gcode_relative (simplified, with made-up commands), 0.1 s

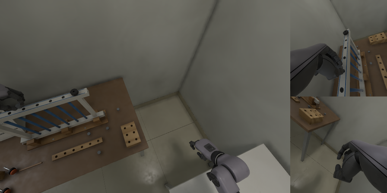R 288 -291 106, 0 0 -100, 94 35 0, 7, tips 16 31 108, 22 62 110, 5 44 74, -11 40 66, -27 38 59. L 513 490 380, 0 -1 -100, -70 71 -1, 10, tips 15 -35 124, 21 -58 125, 5 -61 125, -12 -43 56, -28 -40 51. Base. Head -6 60. Camera 227 -7 854, 50 -6 -87, -11 -99 0

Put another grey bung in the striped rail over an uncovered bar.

T2 G91 G1 X-0.2 Y0.4 Z-0.4 A0.0 B0.0 C0.0 S0.0
